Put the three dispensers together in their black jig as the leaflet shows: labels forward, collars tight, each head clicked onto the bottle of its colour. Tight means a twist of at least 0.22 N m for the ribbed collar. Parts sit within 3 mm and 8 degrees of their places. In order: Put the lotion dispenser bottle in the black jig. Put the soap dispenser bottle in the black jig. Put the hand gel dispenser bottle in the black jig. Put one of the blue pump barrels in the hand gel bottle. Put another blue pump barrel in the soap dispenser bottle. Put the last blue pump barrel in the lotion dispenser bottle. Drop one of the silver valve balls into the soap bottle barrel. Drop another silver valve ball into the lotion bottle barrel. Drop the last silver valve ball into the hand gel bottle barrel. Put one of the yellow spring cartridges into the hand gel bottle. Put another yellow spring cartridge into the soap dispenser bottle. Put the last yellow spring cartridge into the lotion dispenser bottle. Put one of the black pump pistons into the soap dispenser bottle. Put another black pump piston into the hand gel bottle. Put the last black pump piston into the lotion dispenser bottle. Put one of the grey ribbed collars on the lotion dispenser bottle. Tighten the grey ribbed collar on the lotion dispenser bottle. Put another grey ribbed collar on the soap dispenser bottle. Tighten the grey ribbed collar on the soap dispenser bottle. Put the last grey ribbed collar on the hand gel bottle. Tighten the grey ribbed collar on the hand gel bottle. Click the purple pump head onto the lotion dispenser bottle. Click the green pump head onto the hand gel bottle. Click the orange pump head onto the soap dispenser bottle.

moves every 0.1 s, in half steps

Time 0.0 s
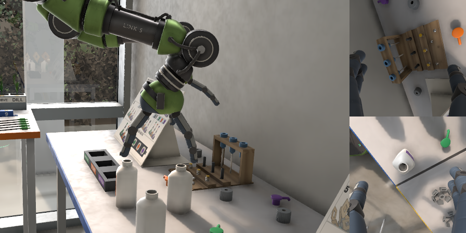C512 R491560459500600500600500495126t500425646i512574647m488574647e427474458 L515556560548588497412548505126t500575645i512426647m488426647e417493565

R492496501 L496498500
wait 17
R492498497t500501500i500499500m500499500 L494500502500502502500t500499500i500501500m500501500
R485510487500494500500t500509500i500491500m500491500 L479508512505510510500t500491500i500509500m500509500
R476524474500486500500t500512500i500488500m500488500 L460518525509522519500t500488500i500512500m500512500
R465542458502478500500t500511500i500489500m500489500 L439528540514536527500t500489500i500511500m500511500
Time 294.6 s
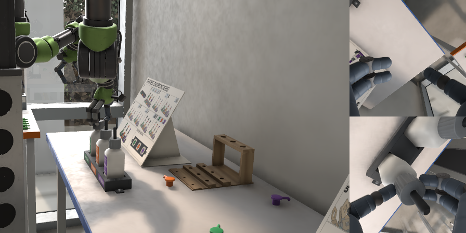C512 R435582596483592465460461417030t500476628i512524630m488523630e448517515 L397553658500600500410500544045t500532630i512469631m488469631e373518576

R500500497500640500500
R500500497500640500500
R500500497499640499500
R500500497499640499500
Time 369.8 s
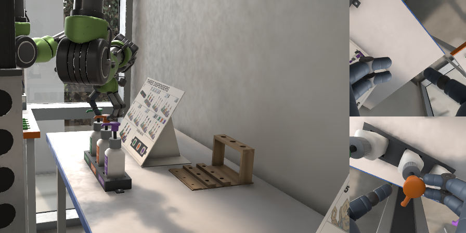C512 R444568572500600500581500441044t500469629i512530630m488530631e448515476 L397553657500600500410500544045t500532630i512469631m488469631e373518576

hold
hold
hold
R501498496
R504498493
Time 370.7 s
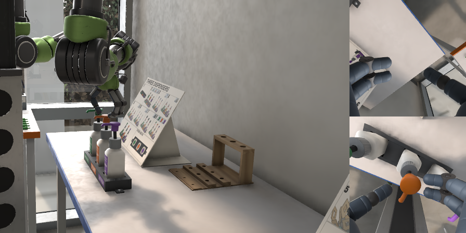C512 R445566571500600500581500441044t500469629i512530630m488530631e447515476 L397553657500600500410500544045t500532630i512469631m488469631e373518576

R500474497
hold
hold
hold
R512488492500506500500
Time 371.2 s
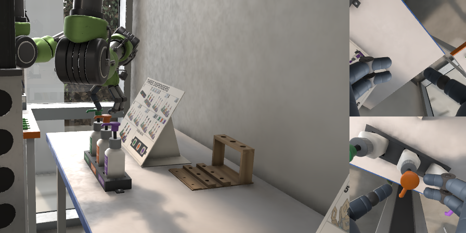C512 R445563571500600500581500441044t500469629i512530630m488530631e447515476 L397553657500600500410500544045t500532630i512469631m488469631e373518576

R528476485500514500500
R547466473500522500500
R562464465500530500500
R578462455499536501500
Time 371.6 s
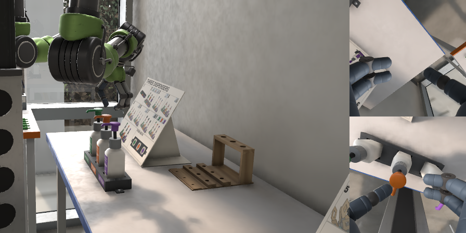C512 R452558568500600500574500433044t500469629i512530630m488530631e444514473 L397553658500600500410500544045t500532630i512469631m488469631e373518576

R589462449497540500500
R597462443499544499500
R604462438497546497500
R607462435497550497500
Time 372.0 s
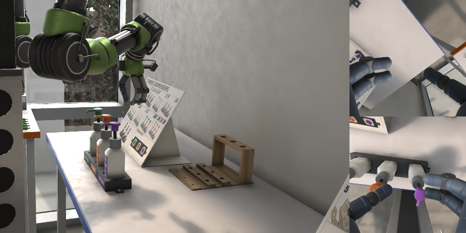C512 R468552559499600500555500417044t500469629i512530630m488530631e434513472 L397553657500600500410500544045t500532630i512469631m488469631e373518576

R609460433497550497500
R608462428497550497500
R608464428497550497500
R602466429497550497500
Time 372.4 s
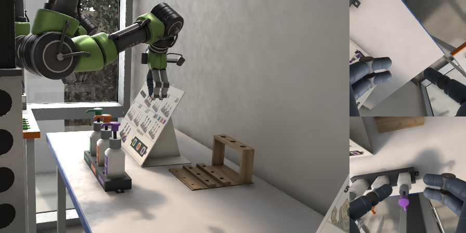C512 R487545548499600499528499404044t500469629i512530630m488530631e427513480 L397553657500600500410500544045t500532630i512469631m488469631e373518576

R598468430497548497500
R588470435500544497500
R579474439500540497500
R565480448500534497500
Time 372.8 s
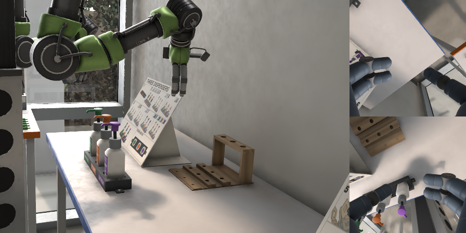C512 R501541538499600499505499400044t500469629i512530630m488530631e428515490 L397553657500600500410500544045t500532630i512469631m488469631e373518576

R551484457500526497500
R532490472499516499500
R516494485499508499500
hold
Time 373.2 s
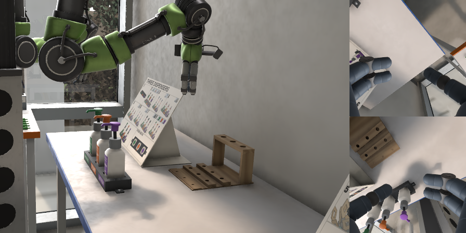C512 R509538531500600499490499400044t500469629i512530630m488530631e431516493 L397553657500600500410500544045t500532630i512469631m488469631e373518576

R500498497
hold
hold
hold
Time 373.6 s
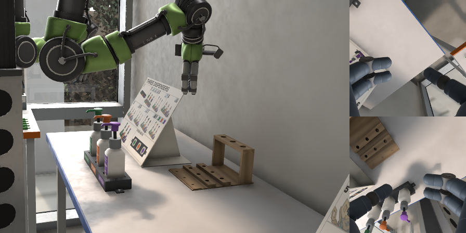C512 R509538531500600499490499401044t500469629i512530630m488530631e431516493 L397553657500600500410500544045t500532630i512469631m488469631e373518576

hold
hold
hold
hold
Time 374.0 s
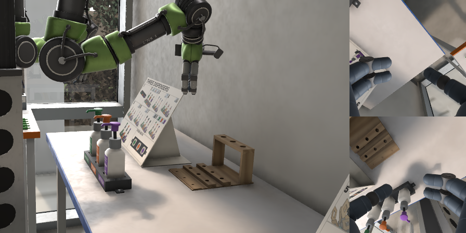C512 R509538531500600499490499401044t500469629i512530630m488530631e431516493 L397553657500600500410500544045t500532630i512469631m488469631e373518576

done
